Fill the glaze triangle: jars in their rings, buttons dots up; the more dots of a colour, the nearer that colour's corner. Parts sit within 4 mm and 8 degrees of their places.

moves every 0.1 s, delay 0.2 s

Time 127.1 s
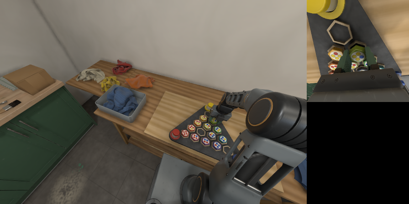C550 R598648336500600499591500459038e567547277

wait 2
R500501500
R501503501
R501504501
R500505500
R500505499
R500505500
R500504500
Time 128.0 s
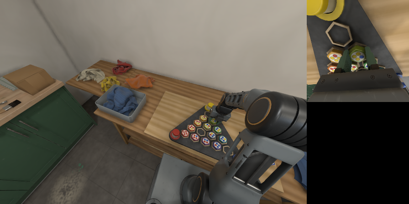C550 R598650336500600499591500459038e567547278

hold
R500500500500500500511
hold
hold
hold
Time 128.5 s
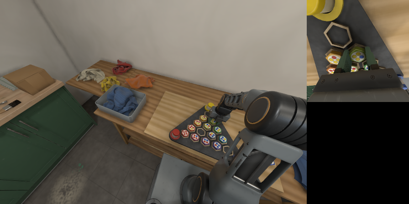C550 R598651336500600499591500459038e568548278

hold
hold
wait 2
R500493500
R502484499500499500500
R513474497501495500500
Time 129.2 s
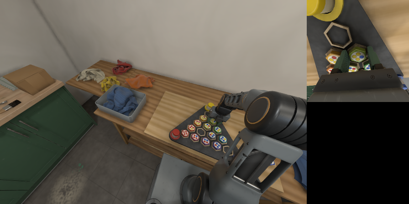C550 R598650336500600499591500459049e567547278

R526470494500491500500
R538476491500487501500
R545485490500484501500
R549493489500483500500
R550499489500483499500
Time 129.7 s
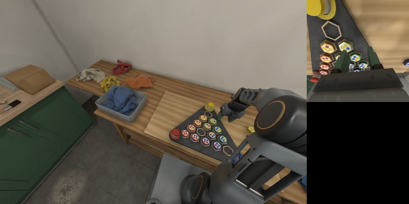C550 R614638332499600500597501477049e571546273

R550503489500482500500
R550507489500482500500
R549511489500483499500
R547515489500484499500
R540519491500486500500
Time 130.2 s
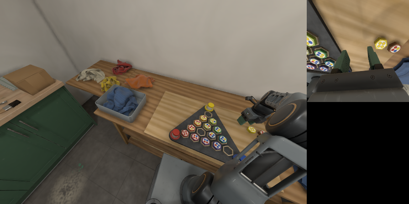C550 R642640326500600500599500511049e585553275

R532521493500489500500
R519518496500493499500
R508513499500497499500
R501507500
hold
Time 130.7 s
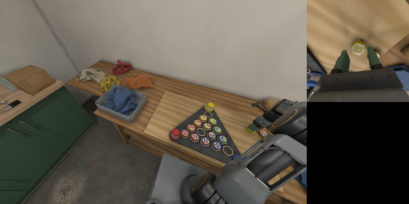C550 R656649322500600500596500528049e595562277

hold
hold
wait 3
R500506500
R500511500
R500512500
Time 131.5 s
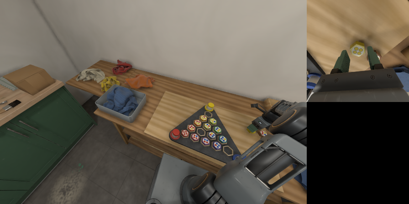C550 R657650322500600500596500528049e596562278

R500509500500500500484
R500505500
R500502500
R500501500
hold
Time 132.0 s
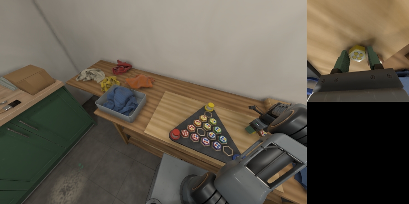C550 R656655322500600500596500528047e597564278

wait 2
R500500500500500500493
hold
R500500500500500500504
hold
R499499501
R497494502500501500500
R493487504500503500500
R479482509500507500500
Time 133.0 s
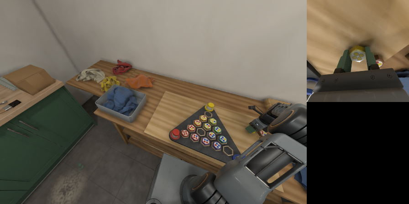C550 R656654323500600500596500527038e596563278

R465481516500511500500
R458483520500514500500
R455486521500515500500
R454489522500516500500
R453492522500516500500
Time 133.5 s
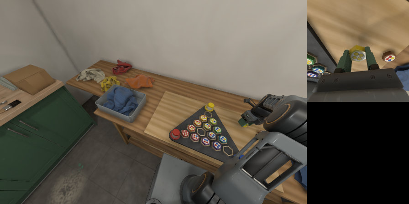C550 R637645331501600500600499506038e584555279

R453494522500516501500
R453496522500516501500
R453498522500516500500
R454502521500515500500
R460507519500514500500
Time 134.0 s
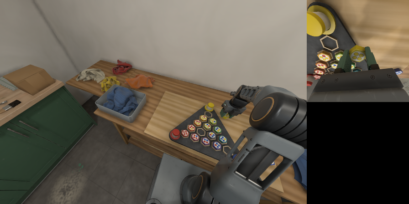C550 R611642344501600500597499475038e572551281

R468512515500511501500
R481514509500506501500
R493512504500503500500
R499507501
hold
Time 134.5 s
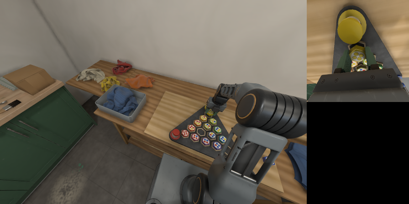C550 R597648351500600499591500459038e568552286

hold
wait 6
R500501500
R500502500
R500504500
R500505500
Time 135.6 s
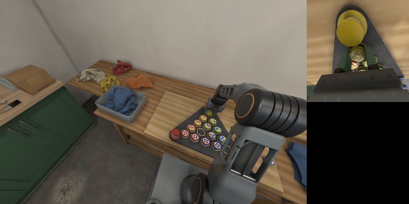C550 R597648351500600499591500459038e568552286

R500505500
R500505500
R500504500
hold
R500500500500500500511
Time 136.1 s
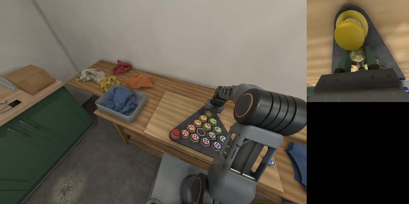C550 R597651351500600499591500459038e568553287

hold
hold
hold
hold
hold
hold
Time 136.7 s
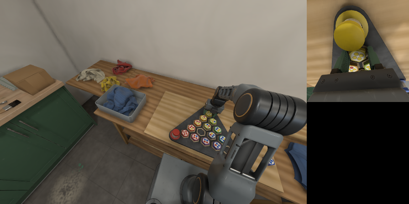C550 R597651351500600499591500459049e569553287

hold
R500493499
R502484498
R513475494500498500500
R525471489500496500500
R535475484500495500500
R542482480500494500507
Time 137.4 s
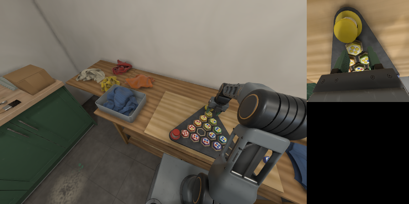C550 R602641348500600500592500462049e569550282

R545488479500493500500
R546492479500493500500
R546496479500493500500
R546499478500493500500
R547501478500493500500
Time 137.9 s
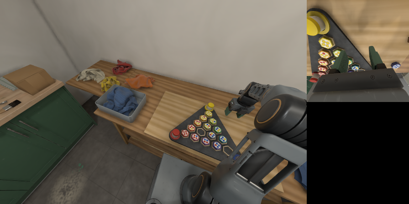C550 R627635336500600500597500474056e577551277

R546503478500493500500
R546506479500493500500
R546508479500493499500
R545512479500494499500
R543517480500494500500
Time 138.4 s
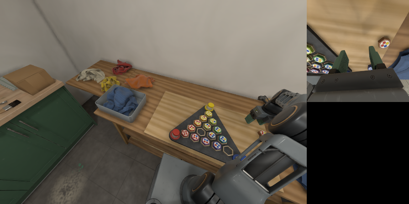C550 R653637324500600500599500488056e590557276

R536521484500494500500
R526523488500496499500
R514520493500498499500
R506514497
R501507500
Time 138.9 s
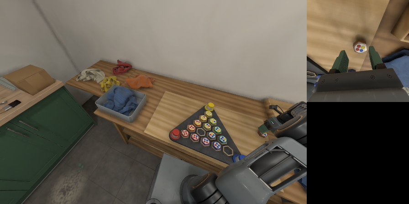C550 R670648316500600500600500496056e602567275

hold
hold
hold
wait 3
R500506500
R500511500
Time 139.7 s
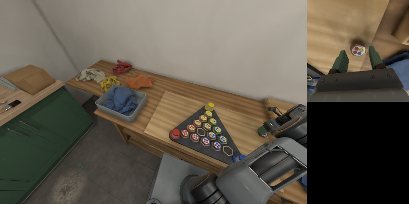C550 R670650316500600500600500496056e603568276

R500512500
R500509500500500500476
R500505500
R500502500
hold
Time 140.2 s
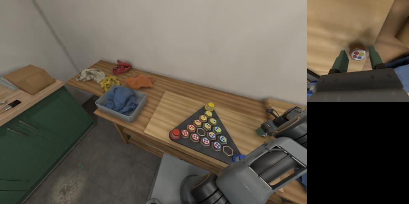C550 R670654316500600500600500496056e604570276

hold
hold
R500500500
hold
R500500500500500500492
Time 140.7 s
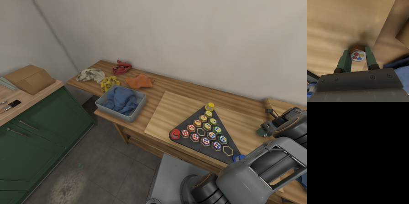C550 R670655316500600500600500496038e604570276

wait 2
R497494500
R492488500500501500500
R478483501500503500500
R463482501499504500500
R455483500499505500500
R452486501500506500500
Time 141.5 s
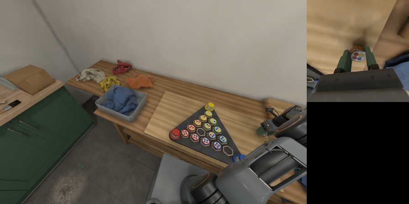C550 R663649316500600500600500493038e596561275

R451488501500506501500
R450489501500505501500
R450491501500505501500
R449492501500506501500
R449493501500506500500
